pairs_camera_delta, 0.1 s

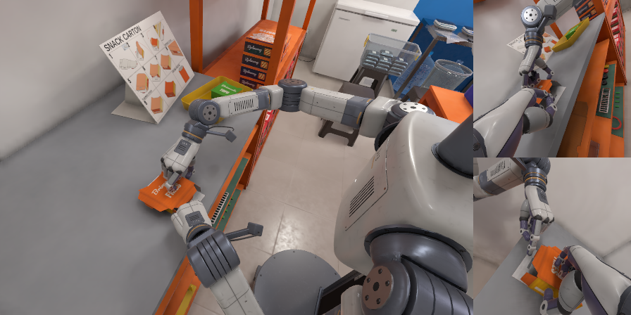R -162 80 660, -21 80 57, -43 45 -78, 30, tips 16 16 107, 16 78 107, 6 44 74, -10 40 66, -22 39 60. L -109 177 598, -21 50 84, 39 83 -39, 0, tips 33 -78 95, 28 -99 125, 5 -40 64, -10 -37 59, -22 -38 55. Base. Camera 579, 11 -68 -72

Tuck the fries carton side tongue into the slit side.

R: position x=+0 y=+1 z=+1 rotation rx=+0.1 ry=+0.0 rz=-0.1 thumb thumb_x=+0 thumb_y=+0 thumb_z=+0 index index_x=+0 index_y=+0 index_z=+1 middle middle_x=+0 middle_y=+0 middle_z=+0 ring ring_x=+0 ring_y=+0 ring_z=+0 little little_x=+1 little_y=+0 little_z=+0 | L: position x=-5 y=+3 z=-29 rotation rx=+0.6 ry=+0.1 rz=+0.9 thumb thumb_x=+0 thumb_y=+0 thumb_z=+0 index index_x=+0 index_y=-7 index_z=-3 middle middle_x=+0 middle_y=+0 middle_z=+0 ring ring_x=+0 ring_y=+0 ring_z=+0 little little_x=+0 little_y=+0 little_z=+0 | base forward=+0 left=+0 turn_left=+0.0
